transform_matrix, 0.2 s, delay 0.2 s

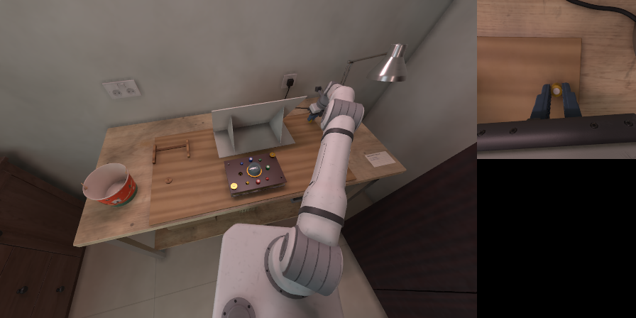R 820 -205 859, 24 10 -97, 40 -92 0, 16. Base. Head 5 54. Camera -3 156 1543, 58 5 -81, 8 -100 0
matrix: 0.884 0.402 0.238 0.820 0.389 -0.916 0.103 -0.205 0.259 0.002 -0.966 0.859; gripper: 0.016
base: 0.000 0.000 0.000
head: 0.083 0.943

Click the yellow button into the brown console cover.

matrix: 0.849 0.475 0.230 0.763 0.459 -0.880 0.122 -0.163 0.261 0.002 -0.965 0.873; gripper: 0.000
head: 0.082 0.943
